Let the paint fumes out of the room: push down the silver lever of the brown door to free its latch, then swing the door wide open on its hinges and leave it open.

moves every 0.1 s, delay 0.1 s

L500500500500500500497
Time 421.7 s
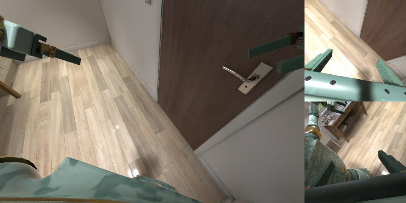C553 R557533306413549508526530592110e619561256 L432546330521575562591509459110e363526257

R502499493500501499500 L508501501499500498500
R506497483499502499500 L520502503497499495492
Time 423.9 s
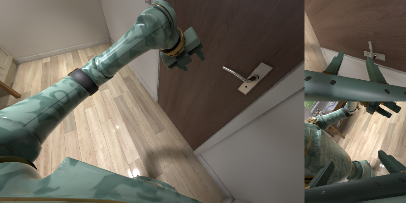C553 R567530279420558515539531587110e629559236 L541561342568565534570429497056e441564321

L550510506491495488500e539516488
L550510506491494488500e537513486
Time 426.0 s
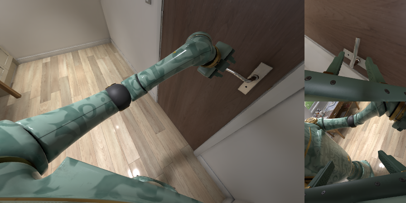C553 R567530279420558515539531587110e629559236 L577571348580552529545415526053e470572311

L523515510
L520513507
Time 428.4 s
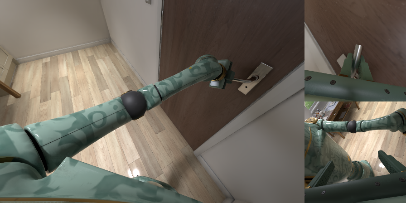C553 R567530279420558515539531587110e629559236 L591587351581550530520428567016e483573303

L497509490494500500500
L491507488497503501500
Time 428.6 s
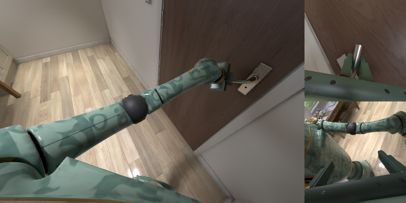C553 R567530279420558515539531587110e629559236 L591590350581551530513435574016e484575301

L486506486498505501500
R500499499 L479505484499507501500
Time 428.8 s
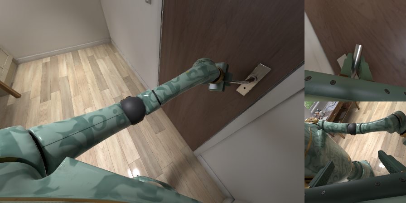C553 R567530279420557515539531587110e629559236 L589590348581551528515435575016e481577301

L475504484501510502500
L475500487505512503500
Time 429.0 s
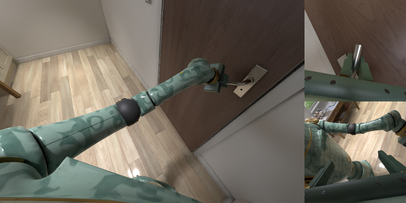C553 R567530279420557515539531587110e629559236 L583590346582551525518435574016e476581302

L477497490508513504500
L479495493510513504500
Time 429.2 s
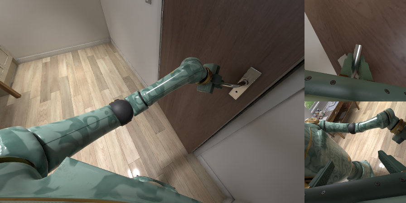C553 R567530279420557515539531587110e629559236 L578589344583551521524433570016e469584304

L481494494511514503500
L481493494511514503500
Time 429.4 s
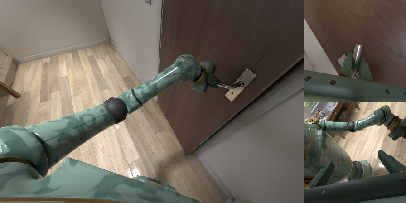C553 R567530279420557515539531587110e629559236 L572587343584552517534427559016e464584306

L481492494511513503500
L480492494512513503500
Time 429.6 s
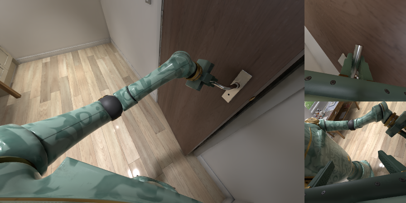C553 R567530279420557515539531587110e629559236 L567585342584552513540423549016e459583308

L479491494512513503500
L475492493512513502500
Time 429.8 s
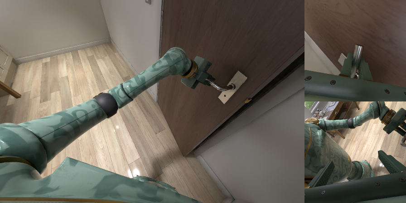C553 R567530279420557515539531587110e629559236 L562582341584553510546419537016e455582310

L470493492511514502500
L460497490507512502500
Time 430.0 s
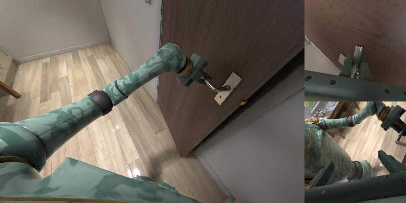C553 R567530279420557515539531587110e629559236 L557579340584553508550417524016e449581312

L452499490504511501500
R499499498 L447499491503510501500e455502496
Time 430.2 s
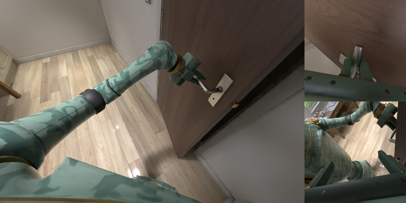C553 R567530279419557515539531587110e629559236 L548579338584554503553417517016e441581313

L446499493504508501500e455500493
L447499496504507501500e455497491
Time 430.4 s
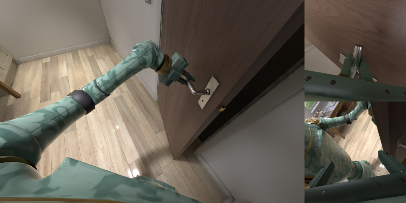C553 R567530279420557515539531587110e629559236 L537579336584555497555417512016e431581312

L447499497504507502500e457495490
L447499500505507502500
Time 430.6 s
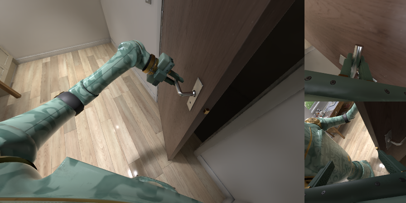C553 R567530279420557515539531587110e629559236 L525579335583555494556417508016e421581310

L447499501506506501500
L447498504506505501500
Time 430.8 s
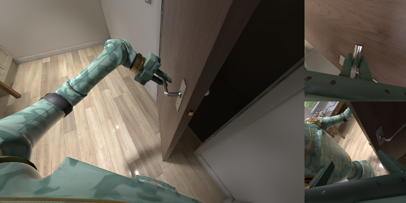C553 R567530279420557515539531587110e629559236 L513579335582557491557418504016e412579307

L446499505506505501500
L446499508507504501500
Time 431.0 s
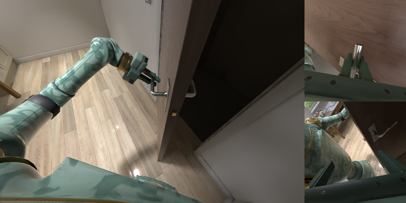C553 R567530279420557515539531587110e629559236 L502579336581557490558418500016e403577304

L447499509507504501500
L448499511508503501500
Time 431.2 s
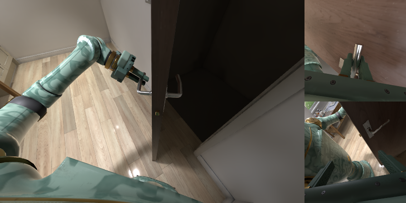C553 R567530279420557515539531587110e629559236 L493579337581558489558418497016e395575300

L448499513508503501500
L448499516509502501500
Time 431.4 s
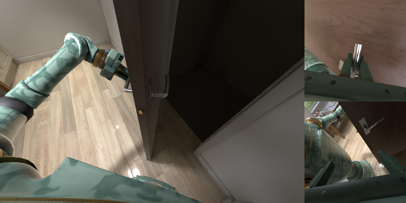C553 R567530279420557515539531587110e629559236 L482579340580559490558419492016e389572296

L448499518509502502500
L449499520510501502500
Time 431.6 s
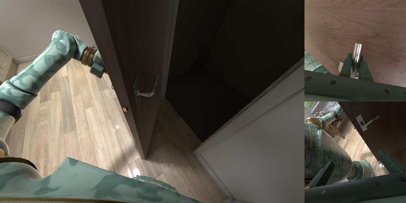C553 R567530279420557515539531587110e629559236 L470579343580560491559420488016e384569292

L450499522511501501500
L450499524511501501500
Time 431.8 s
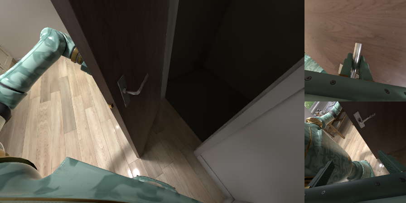C553 R567530279420557515539531587110e629559236 L457579349579561495560422482016e381566290

L451499525512501502500
L454499526513501503500
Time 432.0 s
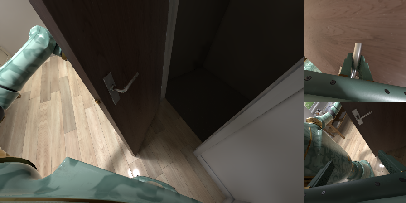C553 R567530279420557515539531587110e629559236 L446579354578562499560424477016e379564289

L458499525512501502500
L465499522511501502500
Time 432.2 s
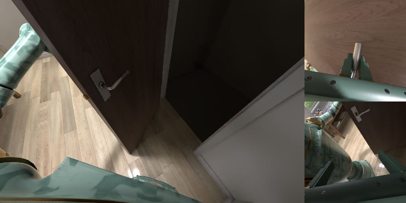C553 R567530279420557515539531587110e629559236 L437579360577564504562427470016e379563290

L471499519510501502500
L478499514508501502500
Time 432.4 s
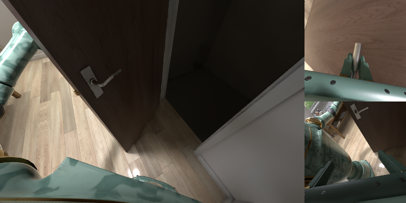C553 R567530279420557515539531587110e629559236 L429579365576565508563430465016e380563291

L485499510506501501500
L492499505
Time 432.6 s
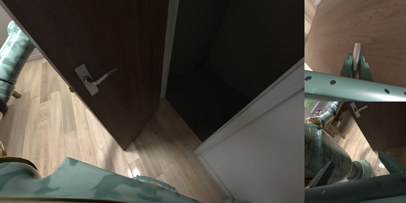C553 R567530279420557515539531587110e629559236 L424579369575565511563433461016e382563293

hold
L499499499
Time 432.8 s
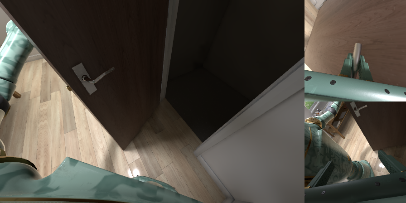C553 R567530279420558515539531587110e629559236 L422580371575565512563434459016e382563294

hold
L499499499501500501540
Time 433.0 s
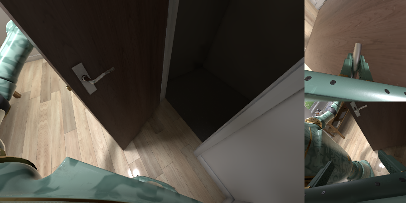C553 R567530279420557515539531587110e629559236 L422580371575565512563434459016e382563294

hold
L499499499501500500500
